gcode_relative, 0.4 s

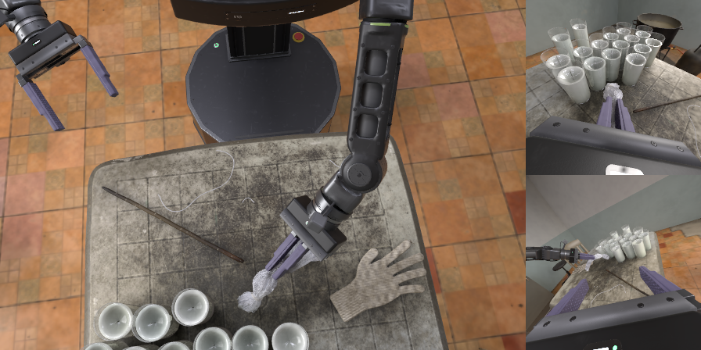R 439 -381 952, 83 43 -36, 37 -90 -22, 110. L 755 -59 827, 48 -59 -65, -83 -54 -12, 10. Camera 840 -94 1645, -32 4 -95, 11 99 0

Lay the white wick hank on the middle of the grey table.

T1 G91 G1 X-0.1 Y-0.1 Z0.0
T2 G91 G1 X10.5 Y-1.2 Z-0.1 A0.3 B-0.2 C-0.4 S4.9
